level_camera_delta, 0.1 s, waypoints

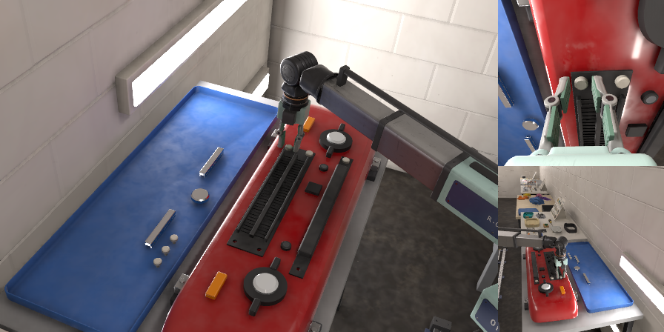R 163 918 1207, 0 100 0, 93 0 -38, 31. Base. Camera 1006, 4 64 77, 100 -6 0

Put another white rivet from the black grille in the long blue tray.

R500503500500499500500 B500500500
